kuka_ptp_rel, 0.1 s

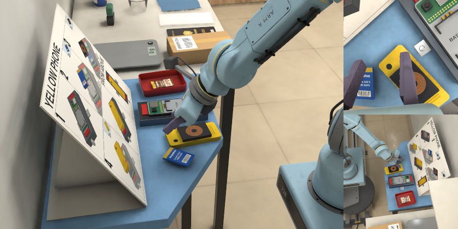R joints -44 8 -61 140 152 3 39, 449 -116 62, 56 -26 -78, -43 -90 -2, 50. Torso joints 340. Camera 549 644 633, -9 -80 -60, -99 13 -2

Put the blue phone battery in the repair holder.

PTP_REL {A1 -2.84, A2 0.46, A3 -2.35, A4 0.09, A5 0.91, A6 -0.25, A7 0.34}
